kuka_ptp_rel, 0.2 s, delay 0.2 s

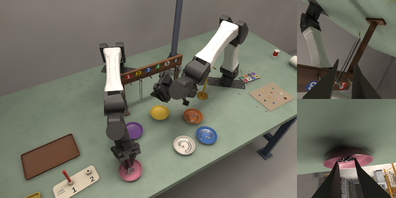R joints 17 52 59 31 77 -19, 627 -105 24, 53 39 -76, -63 78 -4, 28. L joints 32 22 92 34 23 -40, 344 -51 144, -32 -89 -33, 94 -24 -26, 28. Camera 989 42 789, -68 -12 -73, -18 98 0

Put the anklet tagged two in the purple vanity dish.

R: PTP_REL {A1 -0.07, A2 -4.21, A3 2.65, A4 2.70, A5 2.58, A6 2.95}
R: GRIP(43.4)
L: PTP_REL {A1 1.86, A2 1.67, A3 3.32, A4 -14.91, A5 -1.81, A6 8.75}
